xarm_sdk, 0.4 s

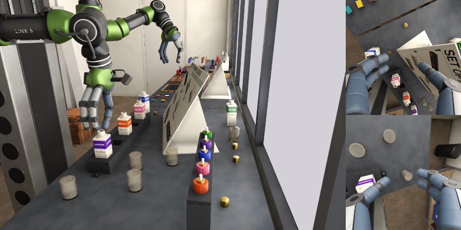R 257 -198 172, 1 -38 -92, 0 -92 38, 52, tips 0 -35 145, 12 34 146, -12 34 146. L 329 419 274, 5 1 -100, 88 -46 4, 57, tips 0 38 145, 12 -36 147, -12 -36 147. Base. Camera 550 -711 377, -18 93 -32, 98 18 -2
right.set_servo_cartesian([256.8, -198.3, 172.5, 157.5, -0.7, 0.2])
right.set_gripper_position(348)
right.move_thumb(0.0, -35.0, 145.1)
right.move_index(11.5, 33.8, 146.3)
right.move_middle(-11.5, 33.8, 146.4)
left.set_servo_cartesian([329.3, 418.8, 274.0, 177.5, -1.6, 62.4])
left.set_gripper_position(384)
left.move_thumb(0.0, 37.7, 145.2)
left.move_index(11.5, -36.4, 146.6)
left.move_middle(-11.5, -36.4, 146.6)
base.move(0.0, 0.0, 0.0)

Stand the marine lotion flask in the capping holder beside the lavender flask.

right.set_servo_cartesian([265.0, -215.0, 182.1, 154.5, -0.6, 0.3])
right.set_gripper_position(349)
right.move_thumb(0.0, -34.9, 145.1)
right.move_index(11.5, 34.2, 146.4)
right.move_middle(-11.5, 34.2, 146.5)
left.set_servo_cartesian([221.0, 424.4, 195.5, 179.9, -0.2, 66.9])
left.set_gripper_position(388)
left.move_thumb(0.0, 37.3, 145.5)
left.move_index(11.5, -36.8, 146.7)
left.move_middle(-11.5, -36.8, 146.7)
